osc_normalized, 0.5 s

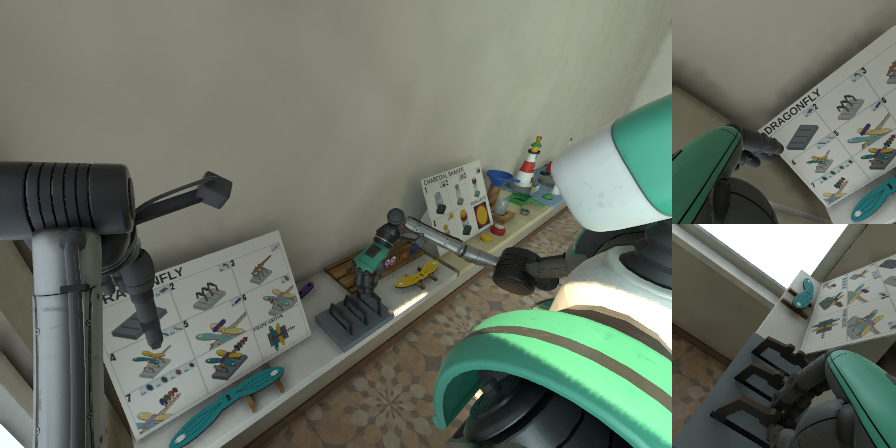R 487 -88 882, -9 8 -99, -2 100 9, 2, tips 15 37 124, 24 54 126, 6 53 125, -10 43 56, -22 42 51. L 410 427 1204, 0 0 -100, -100 0 0, 96, tips 15 12 123, 21 -106 124, 4 -106 125, -13 -107 122, -28 -104 102. Base. Camera 54 424 1498, 65 -56 -51, -63 -77 4

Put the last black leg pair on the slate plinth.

[-0.032, 0.003, -0.024, 0.004, -0.119, 0.001, 1.00, 0.000, 0.000, 0.000, 0.000, 0.000, 0.000, 0.000, 0.000, 0.000, 0.000, 0.000, 0.000, 0.000, 0.000, 0.000, 0.000, 0.000, 0.000, 0.000, 0.000, 0.000, -1.00, 0.000, 0.000, 0.000, 0.000, 0.000, 0.000, 0.000, 0.000, 0.000, 0.000, 0.000, 0.000, 0.000, 0.000, 0.000, 0.000, 0.000, 0.000]
